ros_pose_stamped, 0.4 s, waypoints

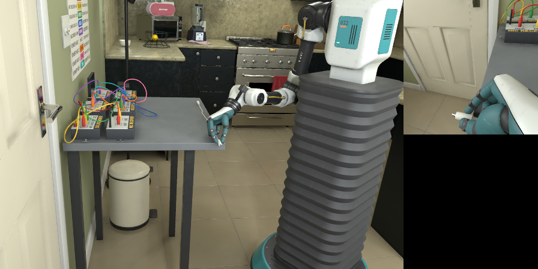R 452 -234 863, 37 54 -75, 83 -56 0, 0, tips 17 36 125, 16 58 126, 6 44 68, -10 41 61, -21 41 55. Base. Camera 1372 625 1338, -65 -68 -34, -73 68 6
pose: {position: {x: 0.4522, y: -0.2335, z: 0.8631}, orientation: {x: -0.827, y: -0.439, z: -0.311, w: 0.163}}
gripper: {position: 0.0002}
thumb: {thumb_x: 0.0166, thumb_y: 0.0357, thumb_z: 0.1251}
index: {index_x: 0.0162, index_y: 0.0577, index_z: 0.1259}
middle: {middle_x: 0.0064, middle_y: 0.0440, middle_z: 0.0678}
ring: {ring_x: -0.0099, ring_y: 0.0414, ring_z: 0.0606}
little: {little_x: -0.0211, little_y: 0.0406, little_z: 0.0549}
base: {forward: 0.0000, left: 0.0000, turn_left: 0.000}

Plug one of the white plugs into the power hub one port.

pose: {position: {x: 0.4510, y: -0.2346, z: 0.8619}, orientation: {x: -0.827, y: -0.439, z: -0.311, w: 0.163}}
gripper: {position: 0.0000}
thumb: {thumb_x: 0.0177, thumb_y: 0.0453, thumb_z: 0.1221}
index: {index_x: 0.0172, index_y: 0.0488, index_z: 0.1234}
middle: {middle_x: 0.0064, middle_y: 0.0441, middle_z: 0.0663}
ring: {ring_x: -0.0099, ring_y: 0.0419, ring_z: 0.0591}
little: {little_x: -0.0211, little_y: 0.0406, little_z: 0.0534}
base: {forward: -0.0001, left: 0.0000, turn_left: 0.000}
